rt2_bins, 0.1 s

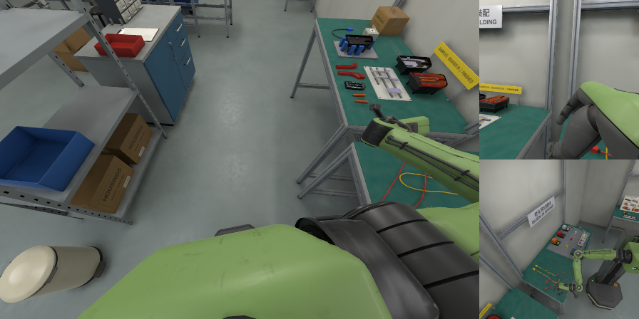R 393 -670 129, 41 -59 -70, -34 -81 48, 19, tips 15 23 125, 15 70 125, 7 44 74, -10 40 66. Base. Camera 115 -13 578, 48 -9 -87, -18 -98 0

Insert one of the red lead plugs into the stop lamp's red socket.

0 121 123 122 130 120 118 206 128 128 128 128 128 128 128 128 128 128 128 128 128 128 128
